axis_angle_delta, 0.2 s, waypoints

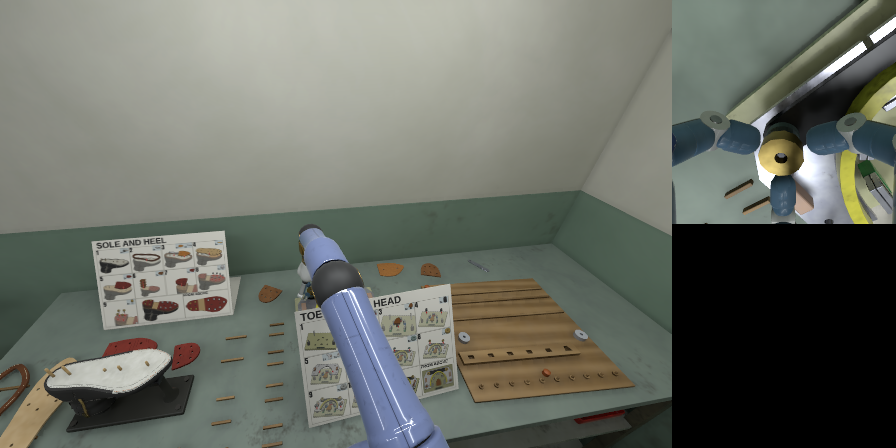R 691 113 80, 5 3 -100, -92 -38 -6, 35, tips 0 -26 132, 21 13 132, -23 13 132. Base. Camera 28 137 807, 82 -14 -56, -16 -99 0

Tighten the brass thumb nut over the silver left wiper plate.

position: 0.0 0.1 0.0; rotation: -0.42 0.83 0.36 2.7; gripper: 3.7; thumb: 0.0 -0.1 0.1; index: 0.1 0.1 0.1; middle: 0.0 0.0 0.0
base: 0.0 0.0 0.0
